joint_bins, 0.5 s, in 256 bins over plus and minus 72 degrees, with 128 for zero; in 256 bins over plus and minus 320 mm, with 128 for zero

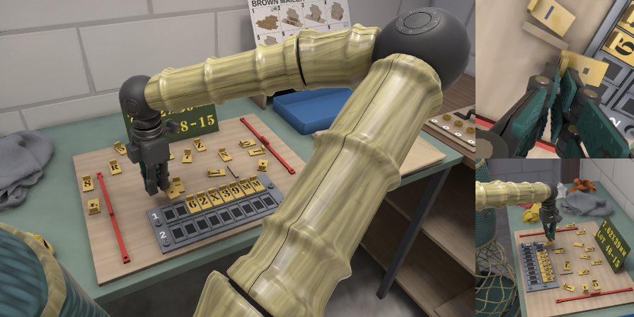R joints 122 29 66 123 -70 -69 -54, 557 8 76, 1 0 -100, -65 -76 -1, 5. Torso joints 499. Base. Camera -9 -295 632, 78 15 -61, 20 -98 2

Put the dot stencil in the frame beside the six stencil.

131 131 125 135 127 131 146 0 128 128 128 128
